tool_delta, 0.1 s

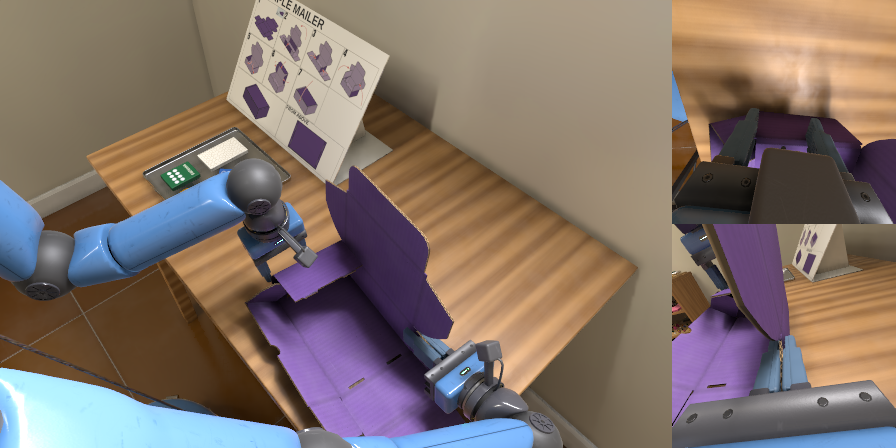R 124 719 363, -57 22 79, 81 1 58, 6. L -94 699 493, 8 99 13, 83 -14 53, 61. Base. Camera 774, 0 77 64, 100 0 0

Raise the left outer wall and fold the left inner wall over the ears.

R500501500500499500494 L499500500500500500500 B500500500
